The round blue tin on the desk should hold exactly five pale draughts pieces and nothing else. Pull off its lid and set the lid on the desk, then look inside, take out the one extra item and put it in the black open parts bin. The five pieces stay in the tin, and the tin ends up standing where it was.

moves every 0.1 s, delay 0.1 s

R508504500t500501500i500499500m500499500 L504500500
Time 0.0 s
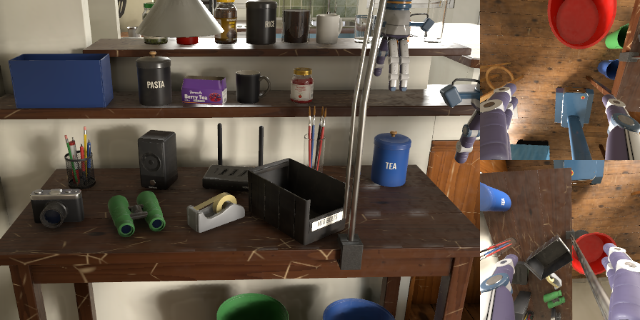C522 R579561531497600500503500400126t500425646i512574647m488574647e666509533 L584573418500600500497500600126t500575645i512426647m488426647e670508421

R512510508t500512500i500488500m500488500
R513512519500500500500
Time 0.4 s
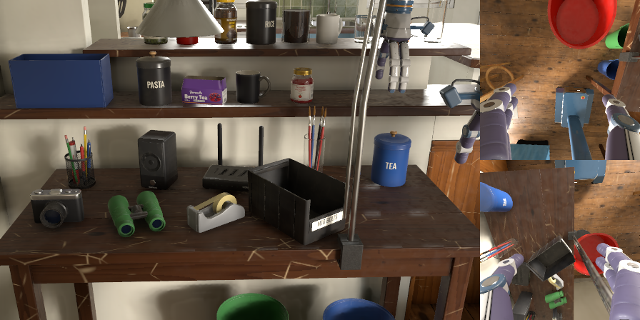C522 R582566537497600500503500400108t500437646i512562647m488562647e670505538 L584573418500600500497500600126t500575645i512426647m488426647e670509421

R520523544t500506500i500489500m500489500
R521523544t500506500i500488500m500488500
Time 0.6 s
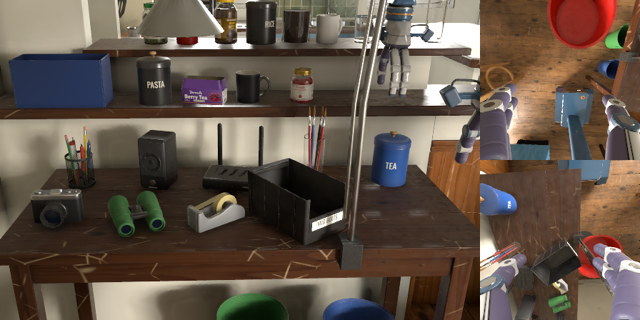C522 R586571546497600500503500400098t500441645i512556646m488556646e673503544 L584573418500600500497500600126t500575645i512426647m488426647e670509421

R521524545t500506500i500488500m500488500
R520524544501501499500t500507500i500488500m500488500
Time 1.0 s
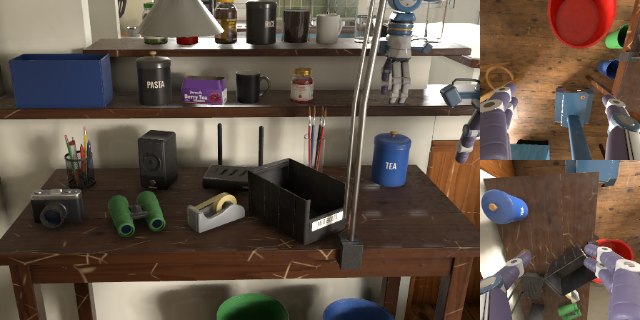C522 R593582565498600500503500400077t500448646i512542647m488542647e678502559 L584573418500600500497500600126t500575645i512426647m488426647e670509421

R521524546t500509500i500488500m500488500
R521523545t500509500i500495500m500495500
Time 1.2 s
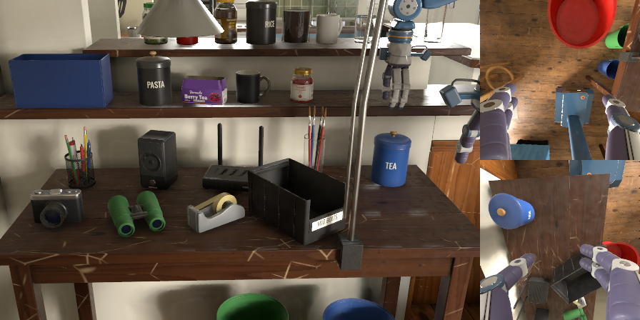C522 R597588575498600499503499400064t500454646i512535647m488535647e681504567 L584573418500600500497500600126t500575645i512426647m488426647e670509421

R521523545501500499500t500509500i500495500m500495500
R522524545t500511500
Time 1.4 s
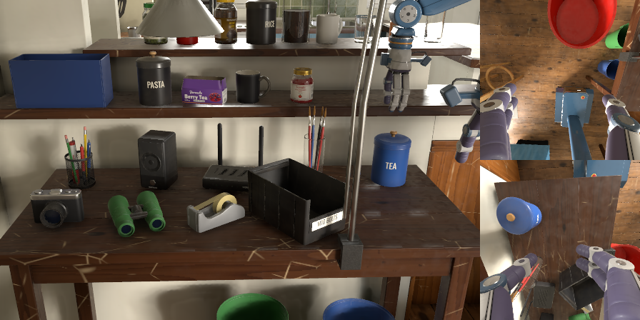C522 R601593584498600499503499400057t500459646i512532647m488532647e683507575 L584573418500600500497500600126t500575645i512426647m488426647e670509421

R522524545t500503500i500496500m500496500
R523523545501501499500t500514497i500487497m500487497
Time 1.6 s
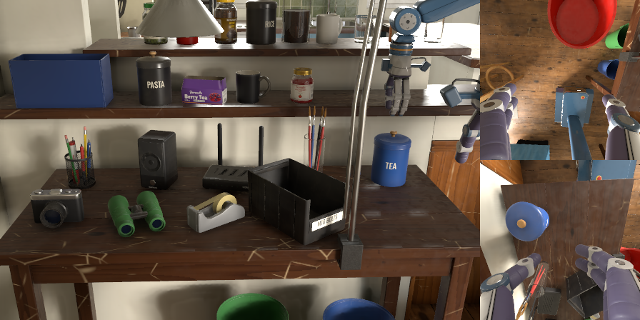C522 R605599593498600499504499400049t500464646i512530647m488530647e686511583 L584573418500600500497500600126t500575645i512426647m488426647e670509421

R523521543t500504499i500497499m500497499
R521520540t500516497i500491498m500491498
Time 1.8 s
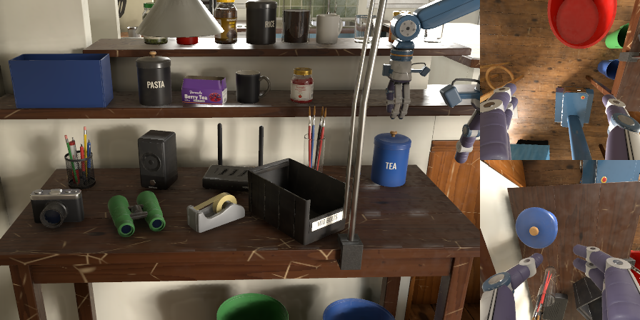C522 R609604602499600499503499400036t500470644i512524645m488524645e689516589 L584573418500600500497500600126t500575645i512426647m488426647e670509421

R518516534t500499501i500506501m500506501
R517513528
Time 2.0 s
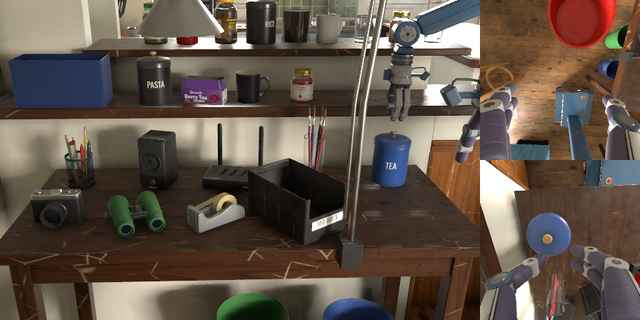C522 R612608609499600499503499400031t500475644i512523645m488523645e691520594 L584573418500600500497500600126t500575645i512426647m488426647e670509421

R513508519
R509502509
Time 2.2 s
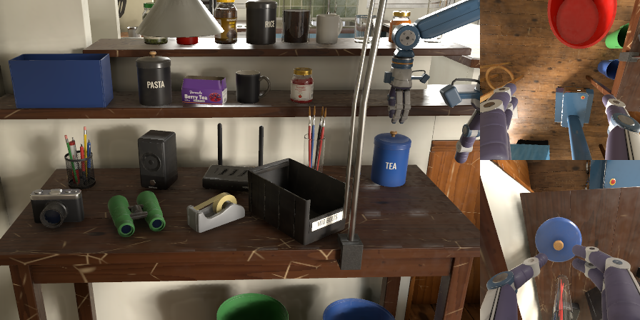C522 R614610614499600499503499400041t500470645i512528646m488528646e693522596 L584573418500600500497500600126t500575645i512426647m488426647e670509421

hold
hold
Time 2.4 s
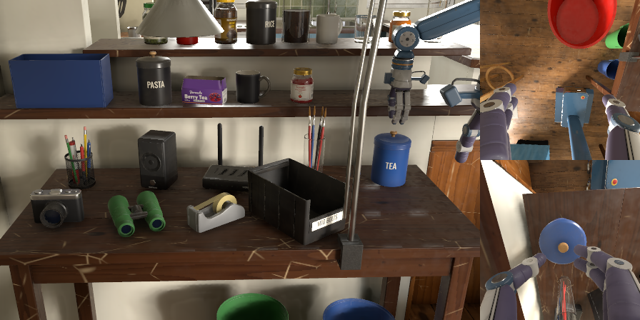C522 R614610614499600500503500400043t500470645i512529646m488529646e693522597 L584573418500600500497500600126t500575645i512426647m488426647e670509421

hold
hold
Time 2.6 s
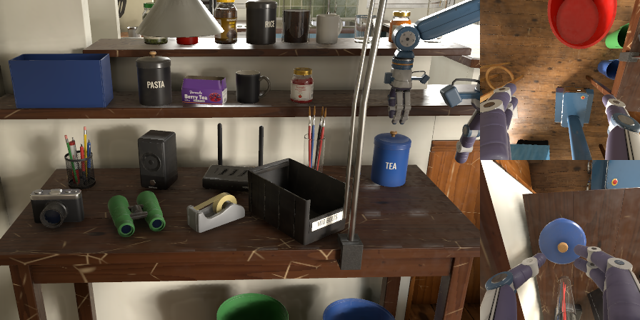C522 R614610614499600500503500400043t500470645i512529646m488529646e693522597 L584573418500600500497500600126t500575645i512426647m488426647e670509421

hold
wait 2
R507498500
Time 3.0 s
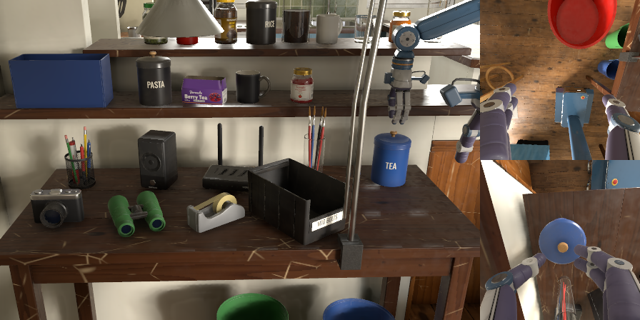C522 R614610614499600500503500400043t500470645i512529646m488529646e693522597 L584573418500600500497500600126t500575645i512426647m488426647e670509421

hold
hold
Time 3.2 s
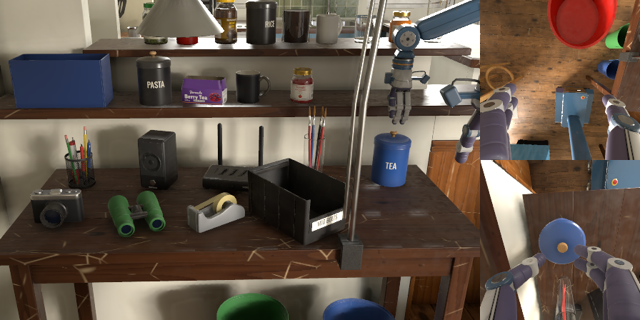C522 R614610614499600500503500400043t500470645i512529646m488529646e693522597 L584573418500600500497500600126t500575645i512426647m488426647e670509421

R506499501t500501500
R505505500500501499500t500504500i500496500m500496500
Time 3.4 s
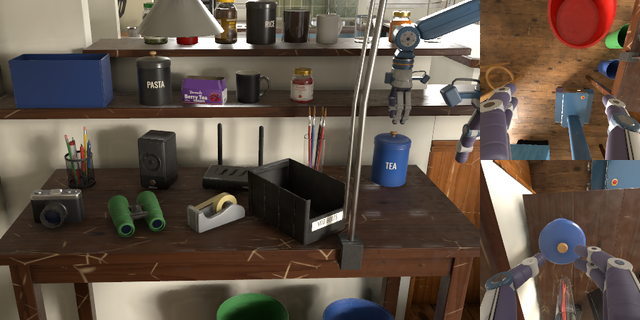C522 R614610614499600500503500400043t500470645i512529646m488529646e693522597 L584573418500600500497500600126t500575645i512426647m488426647e670509421

R504512499500501498500
R504517499t500504500
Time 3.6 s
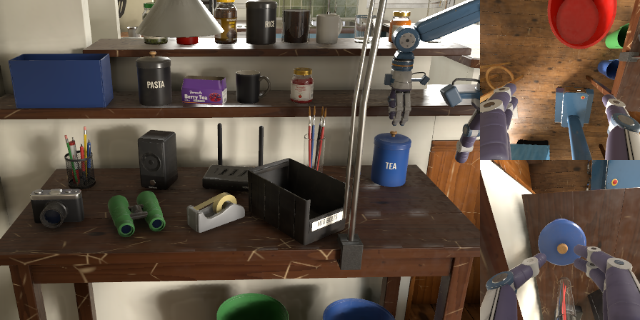C522 R614613614500600500503500400038t500472645i512527646m488527646e691523596 L584573418500600500497500600126t500575645i512426647m488426647e670509421

R505519500t500504500i500496500m500496500
R505516500t500504501i500496501m500496501
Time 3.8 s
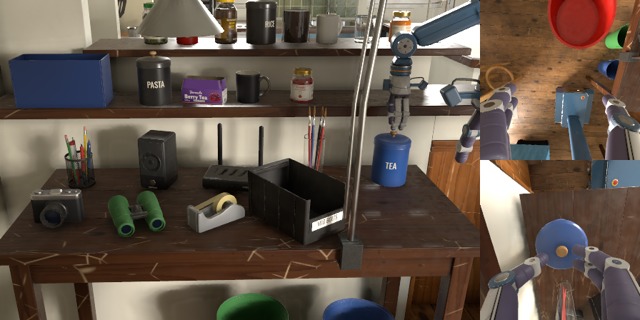C522 R614616614501600500503500400035t500474645i512526646m488526646e690524596 L584573418500600500497500600126t500575645i512426647m488426647e670509421

R506511500t500504501
R506506500t500504500i500496500m500496500
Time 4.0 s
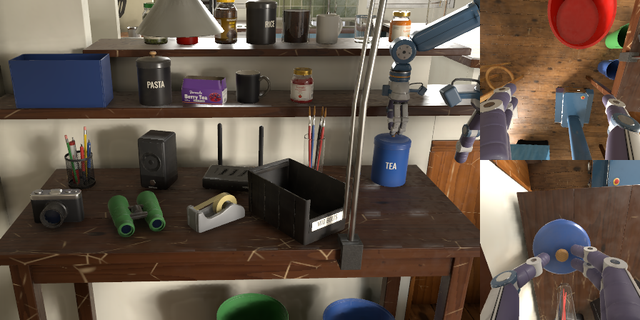C522 R614620613501600500503500400029t500477646i512523647m488523647e688525596 L584573418500600500497500600126t500575645i512426647m488426647e670509421

R506503501t500506500i500495500m500495500
R505500501t500506500i500494500m500494500
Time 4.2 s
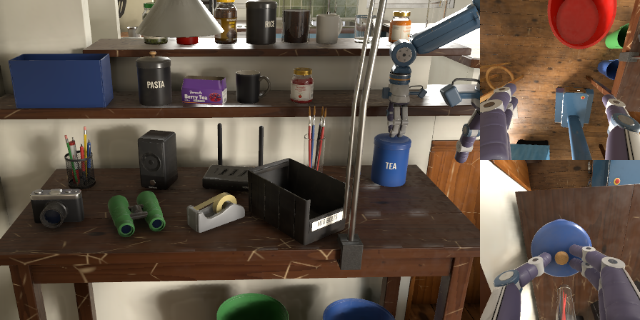C522 R614621613501600500503500400026t500478646i512522647m488522647e688526596 L584573418500600500497500600126t500575645i512426647m488426647e670509421

Rt500505500i500495500m500495500
Rt500506500i500495500m500495500
